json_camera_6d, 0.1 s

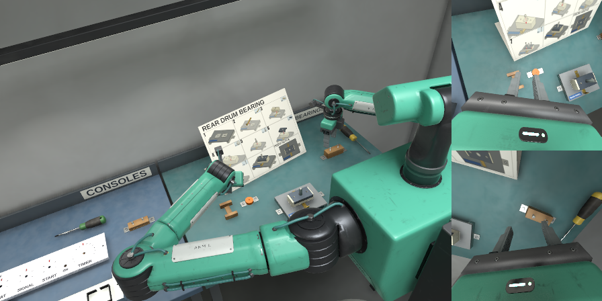R 430 -45 1444, 12 75 65, 57 -59 57, 63. L 19 116 1250, 17 21 96, 99 -4 -16, 27. Base. Camera 1074, -12 -74 -66
{"right": {"position": [0.430, -0.045, 1.444], "rotation": [-0.810, -0.305, 0.500, 0.573, -0.592, 0.567], "gripper": 0.063}, "left": {"position": [0.019, 0.116, 1.250], "rotation": [-0.008, -0.977, 0.214, 0.985, -0.044, -0.165], "gripper": 0.027}, "base": [0.000, 0.000, 0.000]}

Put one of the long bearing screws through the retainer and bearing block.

{"right": {"position": [0.443, -0.048, 1.464], "rotation": [-0.781, -0.333, 0.528, 0.610, -0.587, 0.532], "gripper": 0.063}, "left": {"position": [0.018, 0.117, 1.250], "rotation": [-0.008, -0.977, 0.214, 0.985, -0.044, -0.165], "gripper": 0.027}, "base": [0.000, 0.000, 0.000]}
